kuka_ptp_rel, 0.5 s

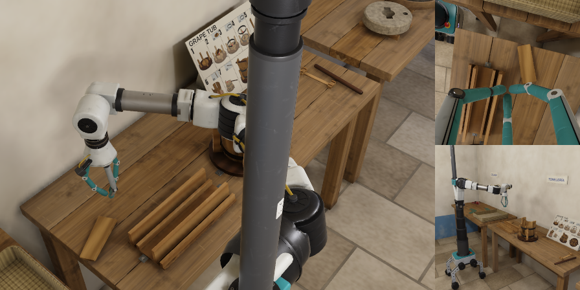R joints 76 39 -75 76 -102 93 -128, 600 -185 267, 0 -1 -100, 96 -29 0, 6, tips 0 -9 199, 8 5 199, -8 5 199. Torso joints 523. Base. Camera -271 388 1459, 45 -54 -71, -77 -64 0

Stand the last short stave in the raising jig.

PTP_REL {A1 0.14, A2 -0.09, A3 -0.04, A4 0.66, A5 -0.11, A6 0.24, A7 0.73}
GRIP(6.5)
SET_base({forward 0.7, left -4.6, turn_left -0.03})
